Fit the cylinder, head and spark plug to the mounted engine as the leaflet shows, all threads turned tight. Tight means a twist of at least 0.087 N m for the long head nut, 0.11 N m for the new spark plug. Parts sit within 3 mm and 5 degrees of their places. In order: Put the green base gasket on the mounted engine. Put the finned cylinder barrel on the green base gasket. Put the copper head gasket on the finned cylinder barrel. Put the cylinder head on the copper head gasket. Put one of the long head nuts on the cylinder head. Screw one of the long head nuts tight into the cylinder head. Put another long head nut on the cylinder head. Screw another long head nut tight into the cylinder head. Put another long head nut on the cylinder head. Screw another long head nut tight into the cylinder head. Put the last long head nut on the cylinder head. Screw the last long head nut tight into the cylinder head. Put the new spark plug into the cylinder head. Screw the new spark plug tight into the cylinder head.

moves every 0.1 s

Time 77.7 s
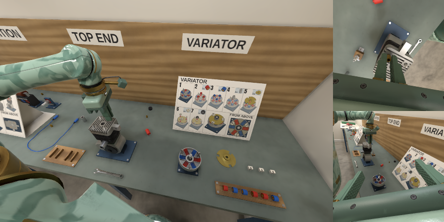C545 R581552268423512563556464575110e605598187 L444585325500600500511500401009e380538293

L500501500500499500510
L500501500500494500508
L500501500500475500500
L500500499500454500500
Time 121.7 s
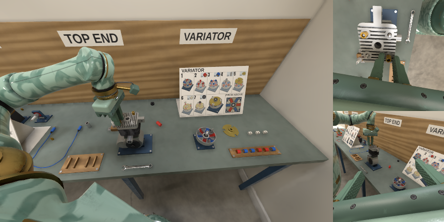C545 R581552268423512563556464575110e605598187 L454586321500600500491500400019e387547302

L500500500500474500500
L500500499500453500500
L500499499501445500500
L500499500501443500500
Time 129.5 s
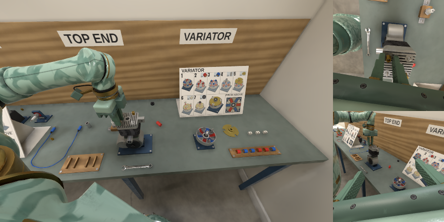C545 R581552268423512563556464575110e605598187 L455586321499600500493500600017e386541302

L499500500500443500500
L500500500500442499500
L500499500500443499500
L500499499500443500500
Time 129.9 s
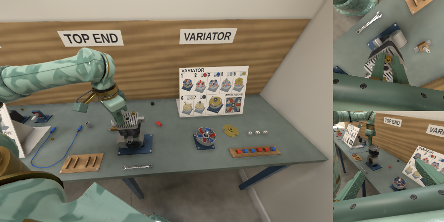C545 R581552268423512563556464575110e605598187 L454586321500600500419500559017e386540302

L500500500500443500500
L500500500500443500500
L500499500501443500500
L500500499501447500500
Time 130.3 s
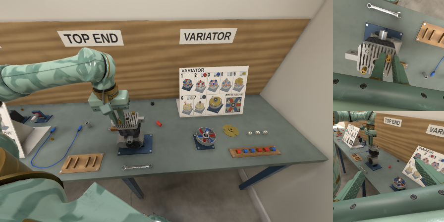C545 R581552268423512563556464575110e605598187 L455586321499600500403500478017e386539302

L500500499500467500500
L500500500500488500500
L500499500
hold
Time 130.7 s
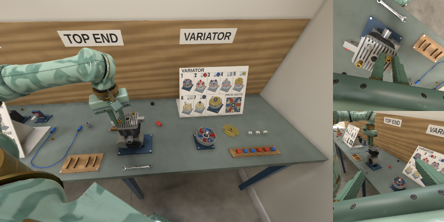C545 R581552268423512563556464575110e605598187 L455586321499600500409499459017e386539302

L500500500500501500483
L500500500
L500500500500505500500
L500500500500525500500
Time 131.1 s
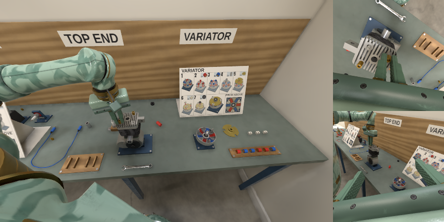C545 R581552268423512563556464575110e605598187 L455586321499600500408500462009e386539302

L500500500500546500500
L500500500499555500500
L500500500499557500500
L500500500500557500500
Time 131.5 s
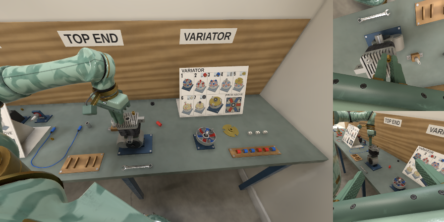C545 R581552268423512563556464575110e605598187 L455586321500600500407500537009e386540302

L500500500500557500500
L500500500500558500500e500499500
L500500500500558501500
L500500500500557501500
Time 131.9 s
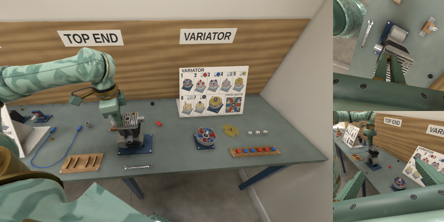C545 R581552268423512563556464575110e605598187 L455586321500600500469500595009e386540302

L500500500500557500500
L500500500500557500500
L500500500500557500500
L500500500500557500500
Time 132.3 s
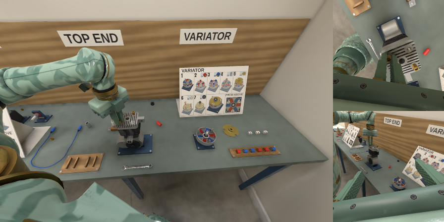C545 R581552268423512563556464575110e605598187 L455586321500600500552500585009e386542302

L500500500500557500500
L500500500500557501500
L500500500500557501500
L500500500500557500500
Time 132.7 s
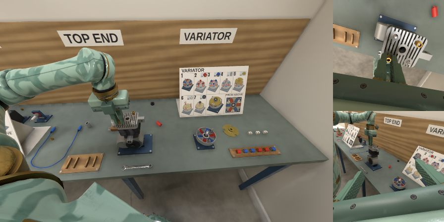C545 R581552268423512563556464575110e605598187 L455586321500600500600500505009e386543302

L500500500500557500500
L500500500500558500500
L500500500499558500500
L500500500500557500500e499500499
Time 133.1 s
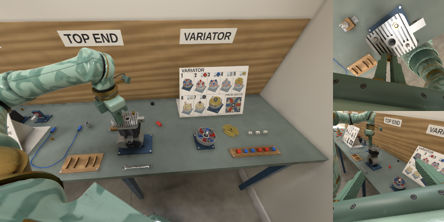C545 R581552268423512563556464575110e605598187 L454586321500600500567500426009e386545302

L500500500500557500500
L500500500500557500500
L500500500500553500500
L500500500500533500500
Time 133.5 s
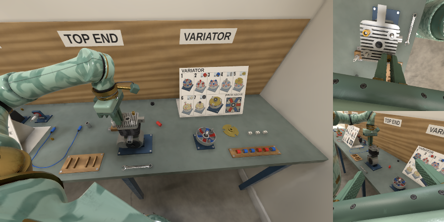C545 R581552268423512563556464575110e605598187 L454586321500600500495500400009e386546302

L500500500500512500500
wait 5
L501501500
hold
hold
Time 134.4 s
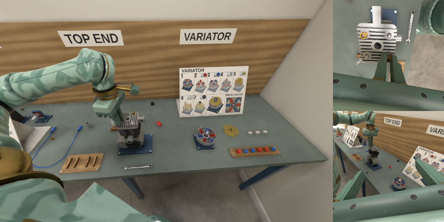C545 R581552268423512563556464575110e605598187 L454586321500600500490500401009e387546302

hold
L500500500
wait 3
L501500500500499500510
L501501500500494500508
L500501500500474500500
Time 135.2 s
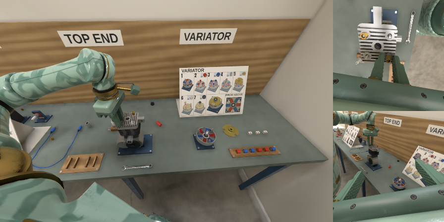C545 R581552268423512563556464575110e605598187 L455587321500600500494500400017e387546302

L500500499500454500500
L500499499500445500500
L500499500500443500500
L500499500500443500500
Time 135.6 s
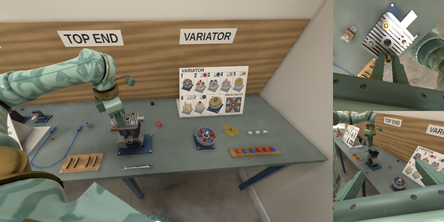C545 R581552268423512563556464575110e605598187 L455587321500600500557500418017e387545302

L499500499500443500500
L499500499501443500500
L500499500501443500500
L500499500500443500500
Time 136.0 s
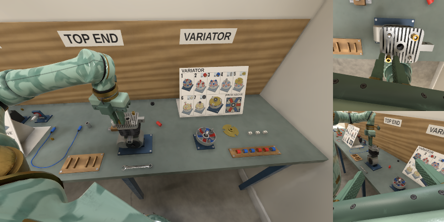C545 R581552268423512563556464575110e605598187 L455587321500600500599500490017e386543302

L500500500500442500500
L500500500500442500500
L500500499500443500500
L500499499500443500500
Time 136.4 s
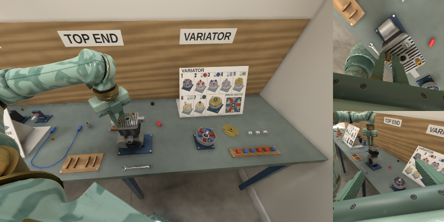C545 R581552268423512563556464575110e605598187 L455587321500600500563500577017e386542302

L500499500500443500500
L500500500500443500500
L500500500500443500500
L500499500501443500500
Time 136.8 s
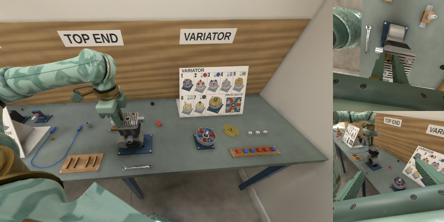C545 R581552268423512563556464575110e605598187 L455587321499600500482500598017e386541302

L500500499500443500500
L500500499500443499500
L499500500501443499500
L499499500501443500500
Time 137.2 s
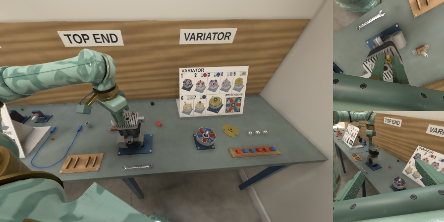C545 R581552268423512563556464575110e605598187 L455587321500600500413500550017e386540302

L500499500500443500500
L500499500500443500500
L500500499500447500500
L500500499500467499500
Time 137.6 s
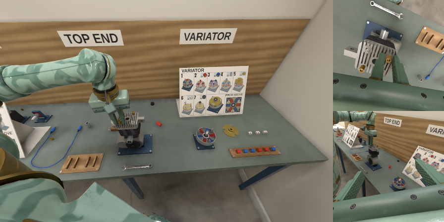C545 R581552268423512563556464575110e605598187 L455586321499600500405499468017e386539302

L500500500
L500499500500498500500
hold
hold
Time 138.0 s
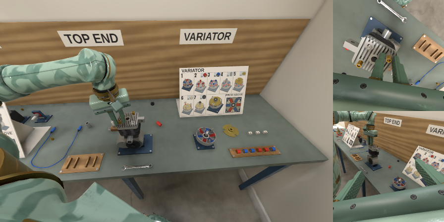C545 R581552268423512563556464575110e605598187 L455586321500600500409500458017e386539302

L500500500500501500483
L500500500500506500500
L500500500500525500500
L500500500500546500500
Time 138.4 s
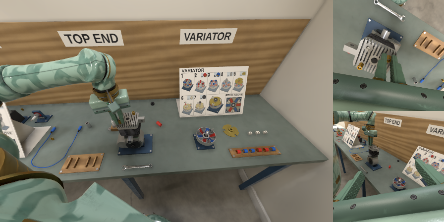C545 R581552268423512563556464575110e605598187 L455586321500600500403500474009e386540302

L500500500500556500500
L500500500500557500500
L501500500500557500500
L501500500500557500500
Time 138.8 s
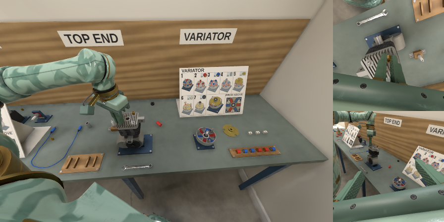C545 R581552268423512563556464575110e605598187 L455586321500600500417500556009e386541302

L501500500500557500500
L500500500500557500500
L500500500500557501500e501499501
L501500500500557501500
